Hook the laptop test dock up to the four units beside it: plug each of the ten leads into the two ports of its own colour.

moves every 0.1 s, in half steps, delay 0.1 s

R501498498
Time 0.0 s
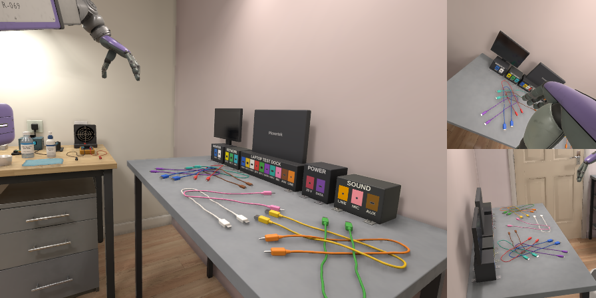C508 R402468477500600500594500533093t515490622i521603619m504605623r487605619l472601598e377426440

Rm500499500
Ri498500500m500485501r500493502l500498501
Ri496500500m500461494r500464501l501481507
Ri495500500m501442477r501441485l504457503
Rm502447465r503437465l509439482
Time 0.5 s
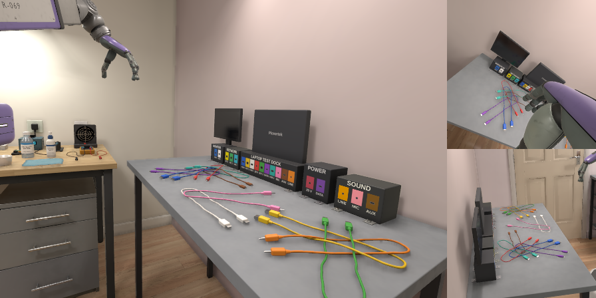C508 R402468477500600500594500533087t515490622i519603619m504580622r487585623l472592603e377426440

Rm502468470r505459461l509450468
Ri499500500r503483470
Rm501497493r501497490l503492483
Rr500499493l502498494
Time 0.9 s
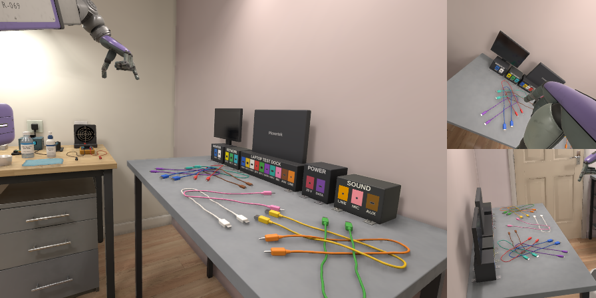C508 R402468477500600500594500533065t515490622i516603619m506537589r491532582l481534575e377426440

R511506490500504500500t500504500i500497501l501499497
R524516480500508500500t500508500i500494502
R544532464500516500500t500510500i499491503
R560546450500522500500t500511500i499490503
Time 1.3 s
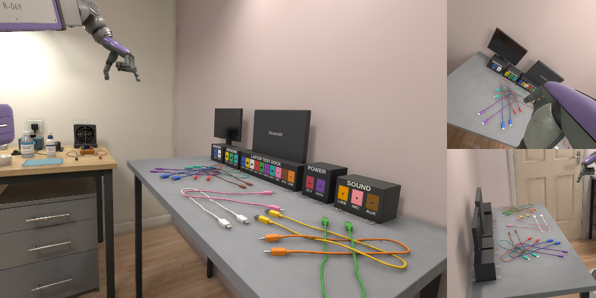C508 R405470475500600500595500530058t515495622i516599620m506537587r491532579l481532571e378428439

R572554441499526502500t500511500i499489502
R576556439499528502500t500512500i500489502
R578556440500528500500t500510500i500489501
R577556442500528500500t500508500i500490501
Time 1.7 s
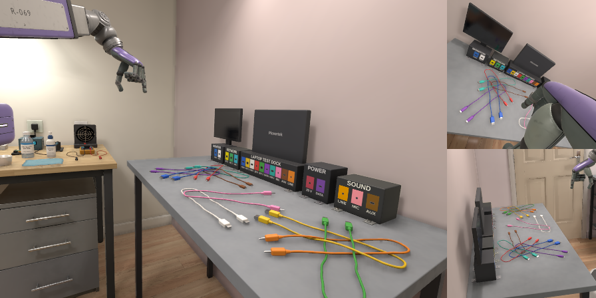C508 R419481464499600500599501512038t515509622i515586623m506537587r491532578l481532571e388436433

R577556444500528500500t500506500i500490500
R578556447500528500500t500504500i500490500
R578556447500528500500t500504500i500492500
R581556447500528500500t500506500i500493500
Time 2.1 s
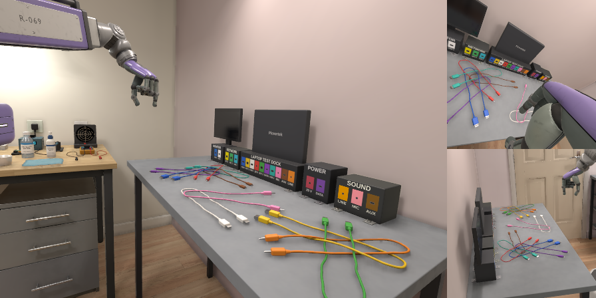C508 R435493453498600501600502493024t515516622i515574623m506537587r491532578l481532571e400446427

R579556445500528500500t500508500i500494500
R577556444500528500500t500508500i500493500
R577554442498528499500t500508500
R575554441498528499500t500504500
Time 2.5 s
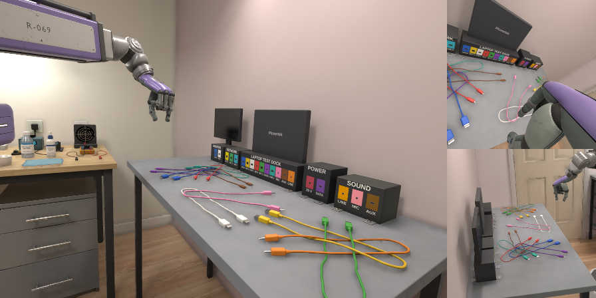C508 R451505442498600501596503473012t515524622i515566623m506537587r491532578l481532571e413455422

R573554440500526500500t500505500
R572554437500526500500t500502499i500497500l501500500
R572554434500526500500t500509497i501491498m500499498r500499497l501500498
R570554433500528500500t500501500i500499500m500499500r500500499l501500500
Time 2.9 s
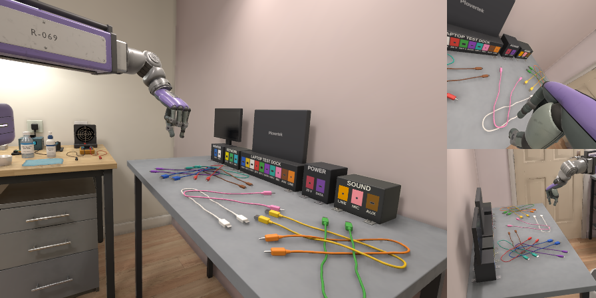C508 R466517429497600501590503456006t515529622i516563622m506537587r491532578l482532571e426464417

R568554432500528500500t500501500i500503500
R566554433500528500500t500498501m500500501r500500501
R564550439500526500500
R560546445500524500500
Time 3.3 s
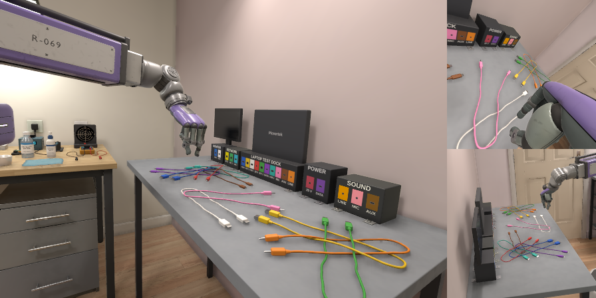C508 R479528416497600503579504439004t515531622i516564622m506536587r491531578l482532570e439473410

R549538455498518499500
R538528465498514499500
R523516479
R511506490501504498500
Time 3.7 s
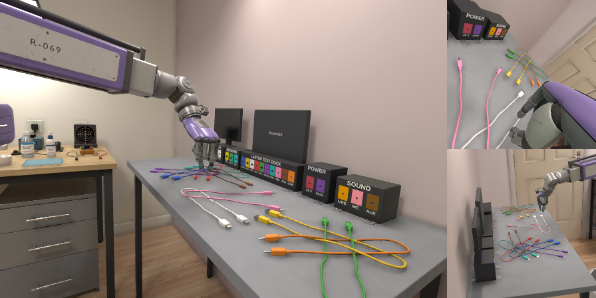C508 R489535408497600502571504430004t515531622i516564622m506536587r491531578l482532570e449480406

hold
hold
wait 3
R499496497
hold
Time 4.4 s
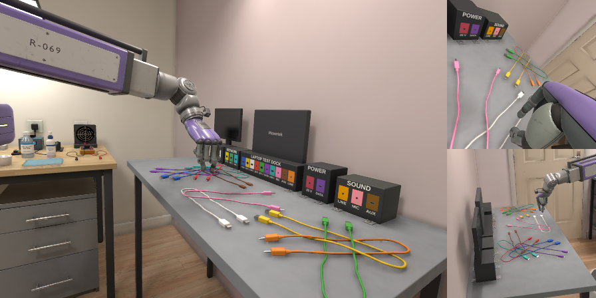C508 R489536407498600503571504429004t515531622i516564622m506536587r491531578l482532570e450481405

hold
hold
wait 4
B501502500
B505509500
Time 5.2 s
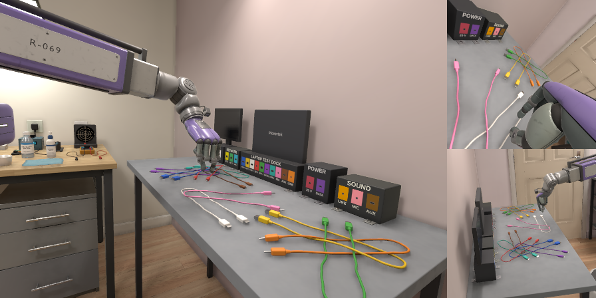C508 R489536407498600503571504429004t515531622i516564622m506536587r491531578l482532570e450481405

B510520500
B515531500
B520539500
B524545500
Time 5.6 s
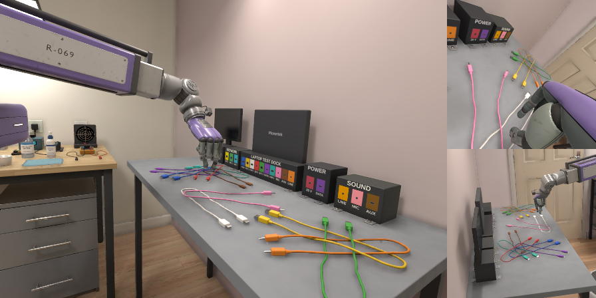C508 R491536418498600503571504429004t515531622i516564622m506536587r491531578l482532570e451481414

R501500498 B527552500
B528555501
B529557501
B529557500
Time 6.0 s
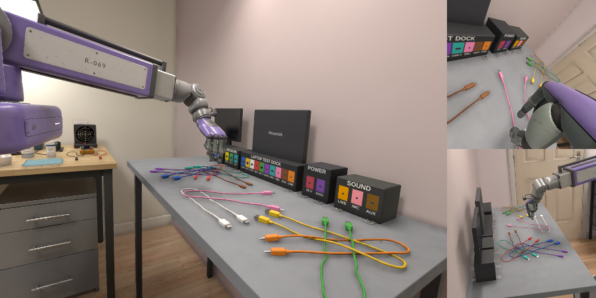C508 R494536444498600503571504430004t515531622i516564622m506536587r491531578l482532570e455481439

B528555500
B526552500
B523545500
B519537500
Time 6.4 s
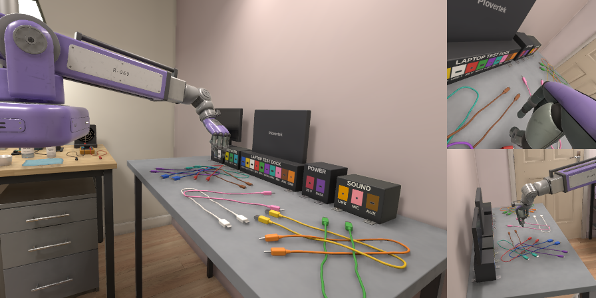C508 R498536471498600503571504430004t515531622i516564622m506536587r491531578l482532570e458481466

B514528500
B510519500
B505509500
hold
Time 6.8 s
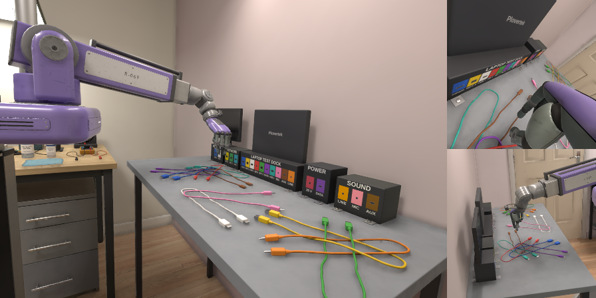C508 R499536483498600503571504430004t515531622i516564622m506536587r491531578l482532570e460481480

hold
hold
hold
hold
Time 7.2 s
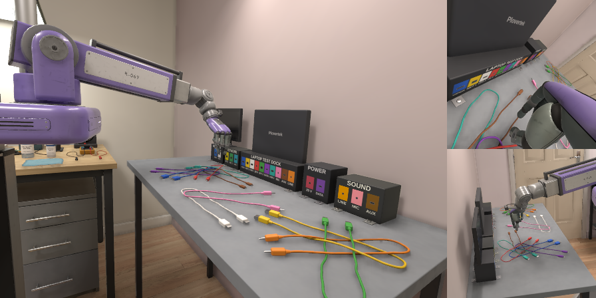C508 R499536483498600503571504430004t515531622i516564622m506536587r491531578l482532570e460481481

hold
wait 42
R504500482501508498500
R511500464501516498500
R519502443504526498500
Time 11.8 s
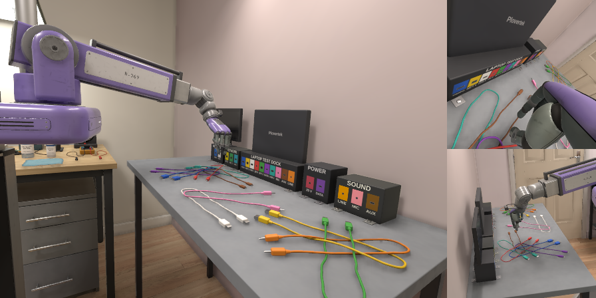C508 R500536482498600503570504428004t515531622i516564622m506536587r491531578l482532570e461481481

R523502429505534496500
R526502420503538495500
R528502418503540495500
R526504420501540494500
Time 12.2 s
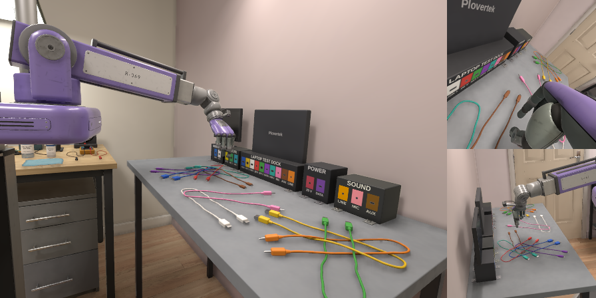C508 R504536469501600506553504415004t515531622i516564622m506536587r491531578l482532570e466481472

R526504420501538494500
R526504420501538494500
R526504420501538494500
R525504422501540494500
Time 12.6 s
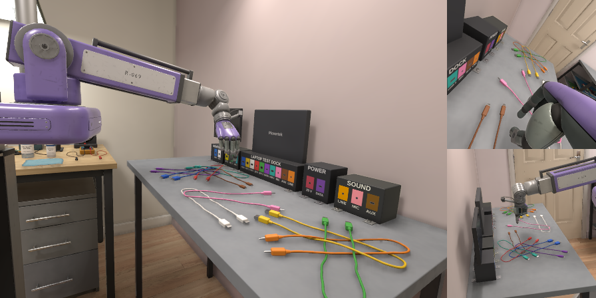C508 R510537453507600507528505404004t515531622i516564622m506536587r491531578l482532570e474482462

R525504422500538493500
R525508422499538494500
R525510422499538494500
R527512423499538494500
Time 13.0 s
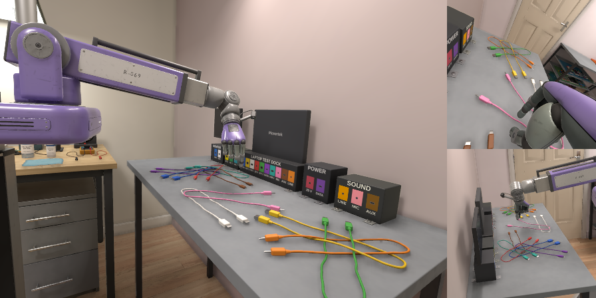C508 R515539437513599505502505400004t515531622i516564622m506536587r491531578l482532570e482484452

R526512424498538492500
R527516423497540493500
R526518424497538493500
R525520430499534494500
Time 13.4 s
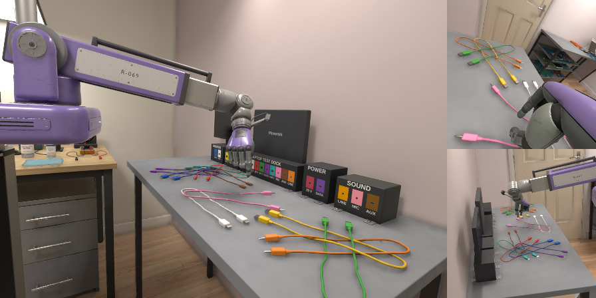C508 R521542422518598500475505403004t515531622i516564622m506536587r491531578l482532570e492487442

R519518439499530494500
R515514450498524496500
R511508464497518498500
R507504481498510499500
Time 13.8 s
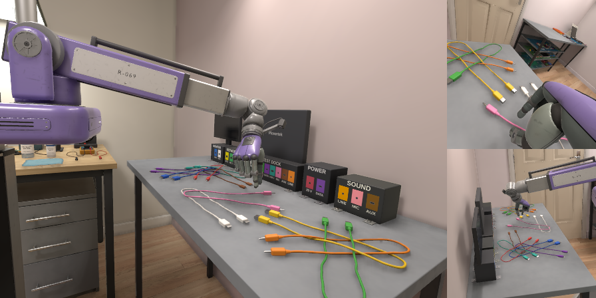C508 R525546409521598495455505411004t515531622i516564622m506536587r491531578l482532570e500491433

hold
hold
R498498499
hold
hold
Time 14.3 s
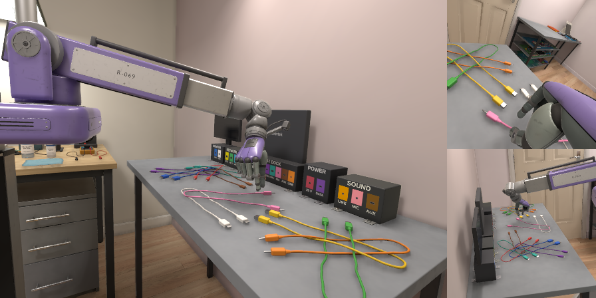C508 R526546407521598493451505413004t515531622i516564622m506536587r491531578l482532570e502491431

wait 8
R511508490t500502499i500503500m500500499r500500499
R523516482500502500500t500498500i499506501m500501500
R532524475i499503501
R534528476500502500500
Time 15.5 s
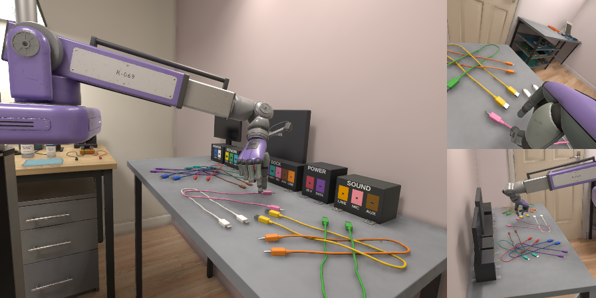C508 R528548405521598493450505413005t515532621i516567622m506536586r491531578l482532570e504493430

R527530479500502500500t500501500
R519528484t500499501i500498500m500499500
R511524490
R505518496t500499500
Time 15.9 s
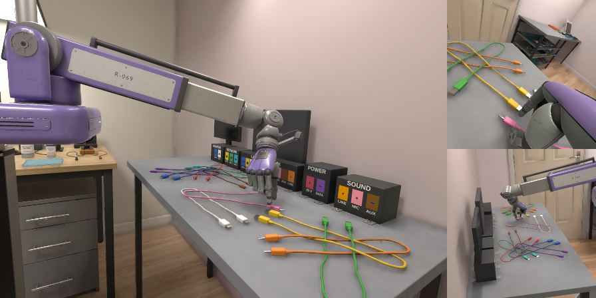C508 R534554401520598493449504414007t515530622i515568623m506537587r491531578l482532570e511498426

R501510498
hold
hold
hold
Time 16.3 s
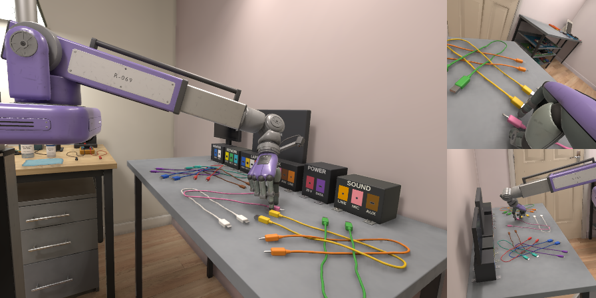C508 R535557400520598493449504414007t515529622i515567623m507536587r491531578l482532570e512501426

hold
R500502500
R500504500
R498504499
R499502497
R499502497
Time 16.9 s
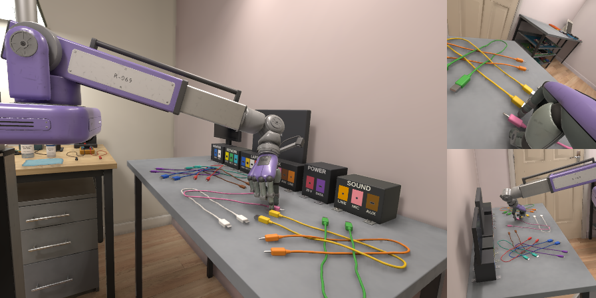C508 R535557401521598493449504414007t515529622i515567623m507536587r491531578l482532570e512501426

R498504499
R498504499
R498498499
hold
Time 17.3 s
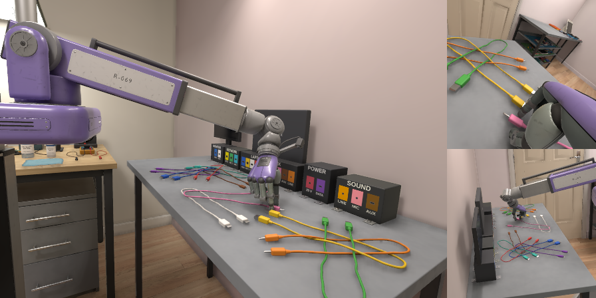C508 R535558400521598493449504414007t515529622i515566623m507536587r491531578l482532570e512502426

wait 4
R500500500498502499500
R502502501t500501500i500498500
Rt500504500i501495499
hold
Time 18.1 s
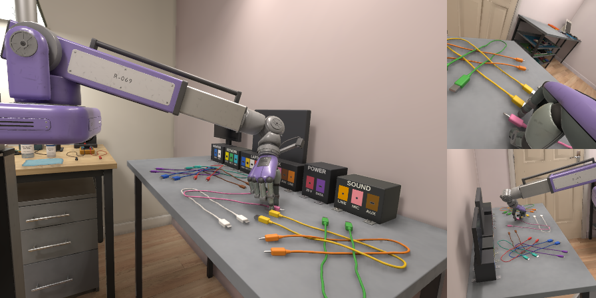C508 R535558400521597492449504414006t515530622i515566623m507536587r491531578l482532570e512502426

Rt500504500
Rt500504500i500502500
Rt500504500i499503501
Rt500504500i499504501
Rt500505500
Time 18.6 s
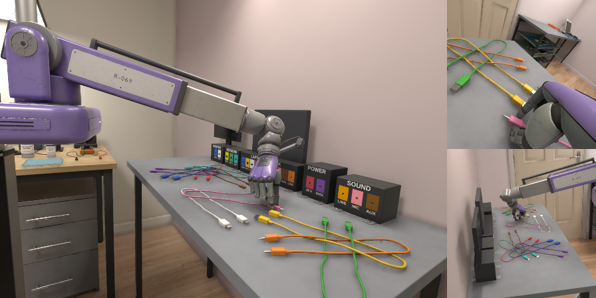C508 R535558401521597492449504414002t515533622i516563622m507536587r491531578l482532570e512502426

Ri500498500
Rt500505500i501496500
Rt500505500i501495500
Ri500495499
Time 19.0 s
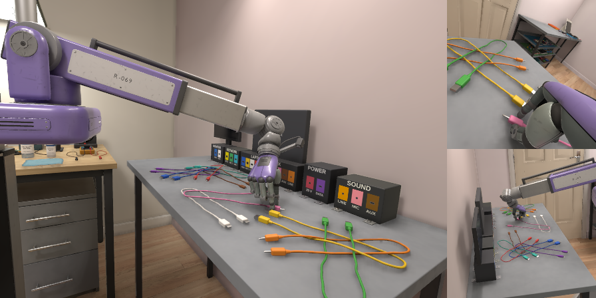C508 R535558401521597492449504414000t516536622i516563622m507536587r491531578l482532570e512502426

Rt499505499i500495499
Rt500505497
Rt500512495i501490498m500499497r500499496l501500497
R499504497500500500500t501518492i503483495m500498496l502499496
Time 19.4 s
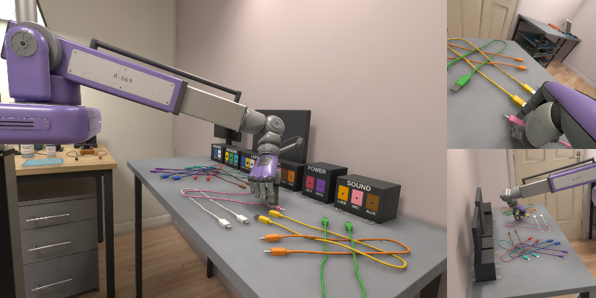C508 R535558401521597492449504414000t516537622i516560622m507536587r491531578l482532570e512502426

Rt501518492i503483495m500498496r500499496
Rt502519492i503483494m500498496r500499496l502499496
Rm500498496r500499496l501499496
Rm500498496r500499496l501499496
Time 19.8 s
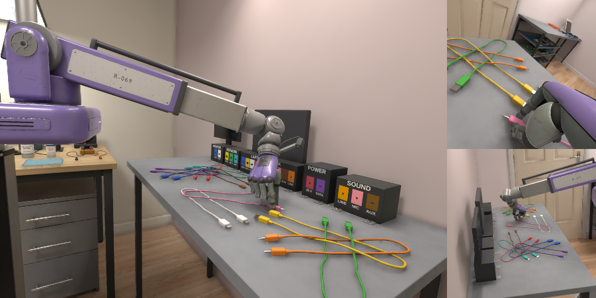C508 R535558401521597492449504414000t516538622i517559622m506534582r492530574l483531565e512502426

Rm500499496r500499496l501499496
Rm500499496r500499496l501500497
R499494497m500499496r500499496l501500497
R499480497m500499496r500499496
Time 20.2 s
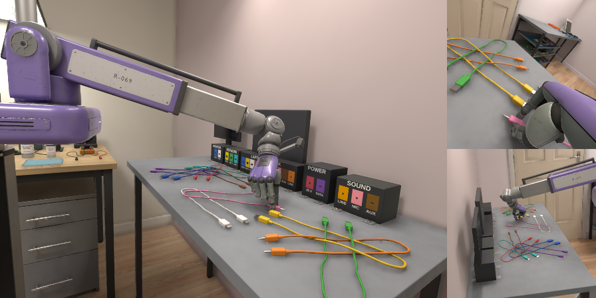C508 R535558401521597492449504414000t516538622i517559622m506533578r492529570l484530560e512502426

R504462498500496500500t501517494i502486496m501499496r500499496l500501498
R513446494500490500500t501511496i501491498m501499496r500500496
R524446489500480500500t501509497i501493498
R537458483500470500500i501492498m500500497
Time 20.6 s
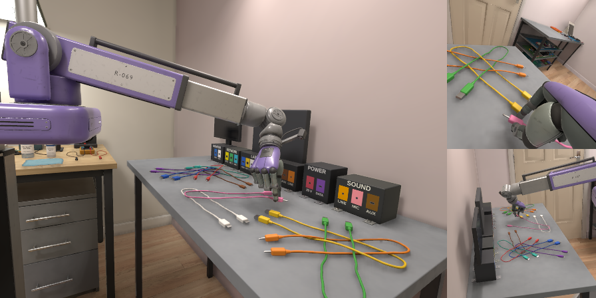C508 R537550400521597493453504412000t516538622i516560622m507532574r492528566l483531557e512496426

R543474480500464500500i501491498r500501498
R547482478498462499500t501510496m500501498
R546490479498462499500t501512495i502489497m500501498r500501498
R545494481498460499500t501514495i502488497
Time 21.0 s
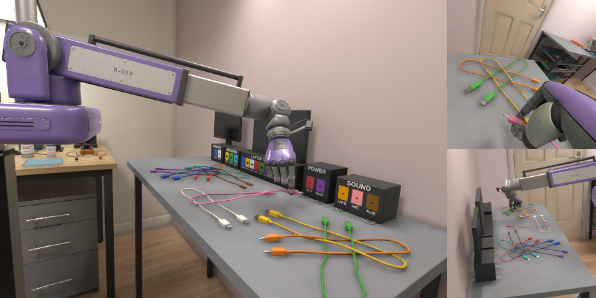C508 R546545396522598498476504403000t516538622i516560622m507532571r492529565l483531557e514491422

R546496479499460497500t501516494i502486496
R546498479501462498500t502517493i503483495
R548500480501462498500t502519492i503482494r499500498
R546500479498462499500
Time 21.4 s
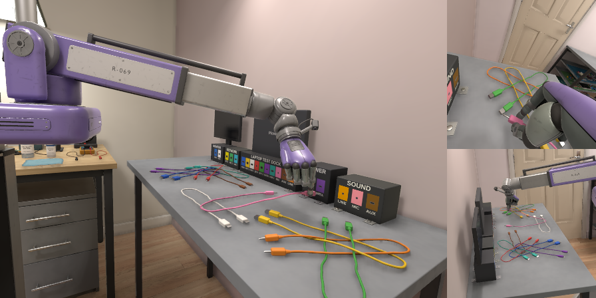C508 R556544392522598504503504400000t516538622i517559622m507533570r492529565l483531557e515490417

R547500478498460499500
R547500478499460497500r500500498
R545500481501464498500
R541502483501466498500
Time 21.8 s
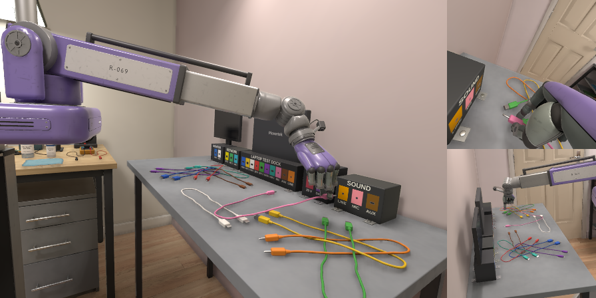C508 R565545388520598509529503405000t516539622i516560622m507533570r492529564l483531557e519491410

R533502485501472498500
R524502489499478497500
R514500492498488499500t502516493i502485495l501500500
R507500497500494500500t502511496i501491498m500500499
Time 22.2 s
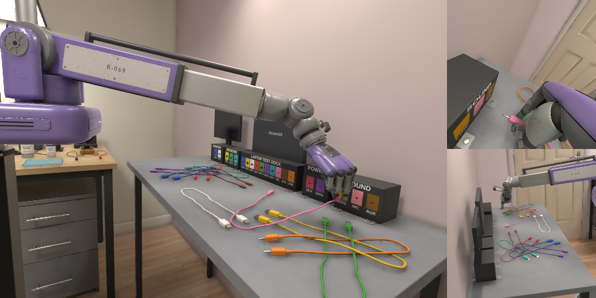C508 R572545386518597513546503411000t516539622i516560622m507533570r492529564l483531557e522491403

Rt502509497i501493498
R498498499501500498500i501492498m500500501l500500501
Rt501508497
Rr499500499
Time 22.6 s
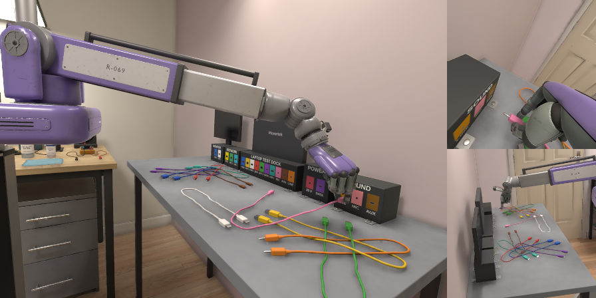C508 R572545386518597513547503412000t516539622i516561622m507533570r492529564l483531556e522492402

R499500502
R509502508499500502500
R520504517
R528504522498498503500
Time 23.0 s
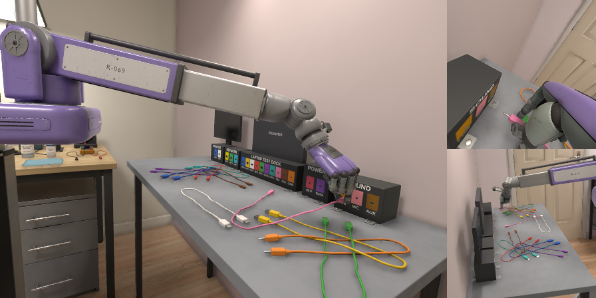C508 R574546387518598513547503412000t516539622i516561622m507533571r492529564l482531557e523492403

R528506522498498503500
R525504520500498504500
R518502516
R513500510
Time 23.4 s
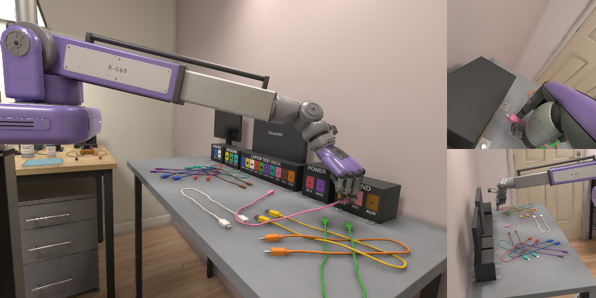C508 R579547391515598512548504413000t516539622i516561622m507533571r492529564l482531557e530493407

R508500505
R505498503
R505498503
R503498502
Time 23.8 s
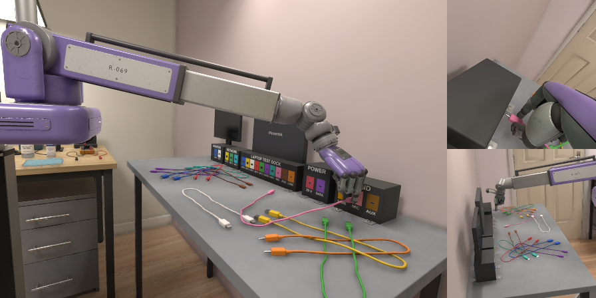C508 R581547392515598512549504413000t516539622i516561622m507533571r492529564l482531557e532493408

R504498500
hold
hold
Rt501509497i502489498l501500501
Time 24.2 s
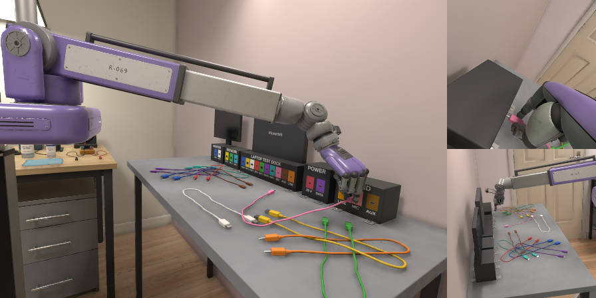C508 R582547393515598512548504413000t516539622i516561622m507533571r492529564l482531557e533493408

Rt500508497i501490498
hold
R501498503t501510496i502490497
R504498505t501511496m500500499r500500499
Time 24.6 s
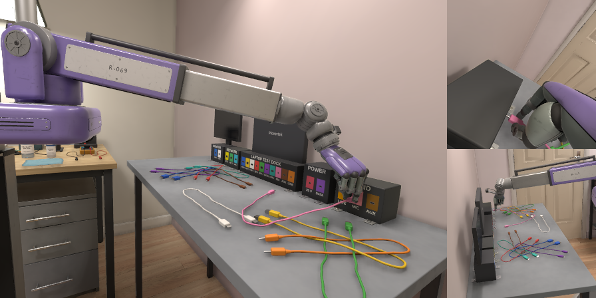C508 R582547393515598512548504413000t515538622i516560622m507533571r492529564l483531557e533493408

R506500506498502499500t502512495i502488497
R506500509t502514495i502485496
R508500510500502500500t503515494i502483495
R508500510t503518492i503481494l501500500
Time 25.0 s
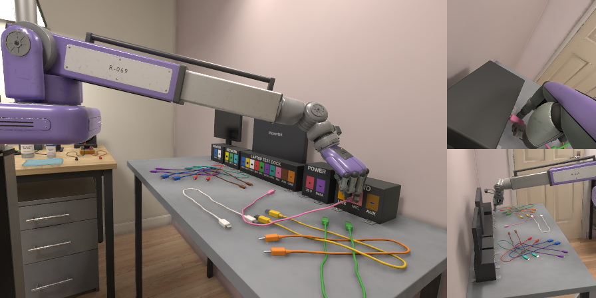C508 R583548394515598512547503412000t515539622i516560622m507533570r492529564l483531557e534493410

R508500510500502500500t504520491i504479493
R510500511t505522490i504477492
R511500512500502500500
R510500514
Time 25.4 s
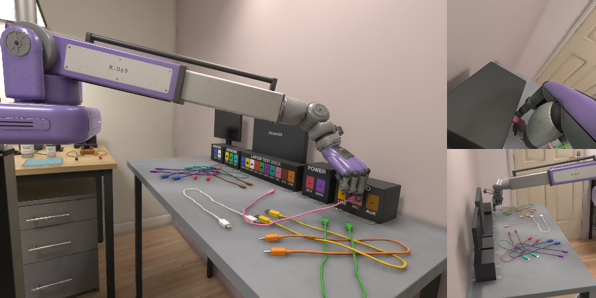C508 R584548394515598511546503411000t513540621i519560622m507533570r492529564l483531556e536494411

R510500514501500498500t509521490
R510500511501500498500
hold
hold
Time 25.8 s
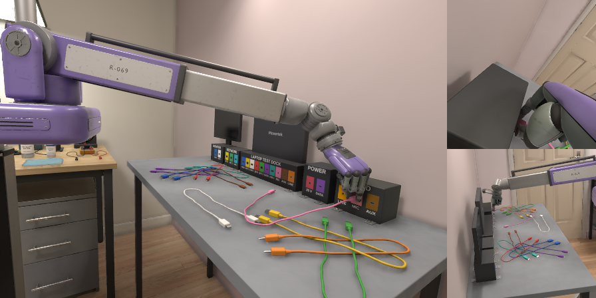C508 R585547395515598511545503411000t512540621i517560622m507533570r492529564l483531556e537494412

R500502504t511520491i503479493
R497502501t511518492i502481494
R494500499t510517493i501482494
R494500499t508516493
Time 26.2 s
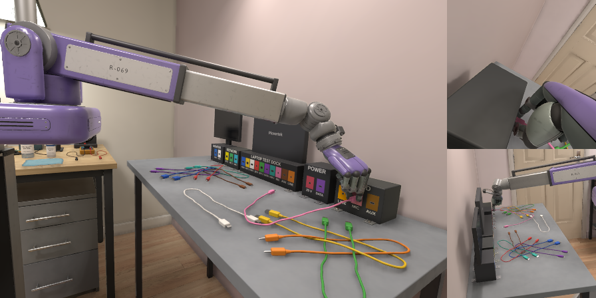C508 R585547394516598511545503411000t514540622i518560622m507533570r492529564l483531556e537494411

Rt508515493i501484495
R494500499t508515494i501485496
Rt508515494i501486496
R496500500i502487496
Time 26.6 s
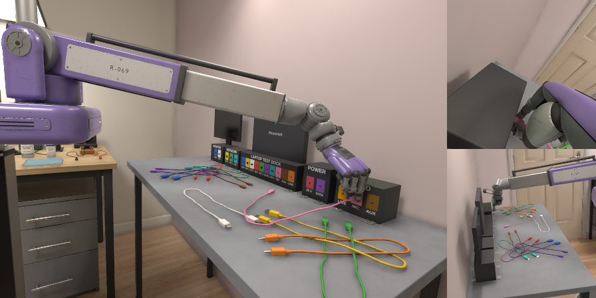C508 R584548394516598511545503411000t515539622i516560622m507533570r492529564l483531556e536493411

Rt507515494
R496500500
hold
R494500499
hold
Rt505514494
